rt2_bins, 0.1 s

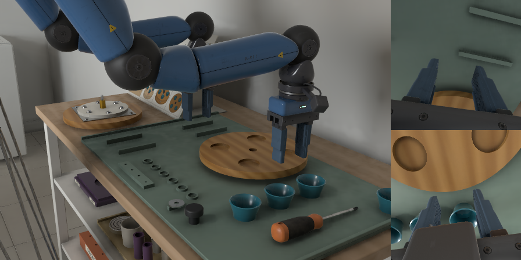R 564 -331 74, 0 0 -100, 100 -6 0, 49. L 541 -9 77, -1 1 -100, 100 3 -1, 50. Base. Camera -52 -948 429, 50 80 -34, 85 -53 0

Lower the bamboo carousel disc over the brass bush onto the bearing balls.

0 130 125 125 128 128 131 122 135 116 124 128 128 125 120 128 128 128
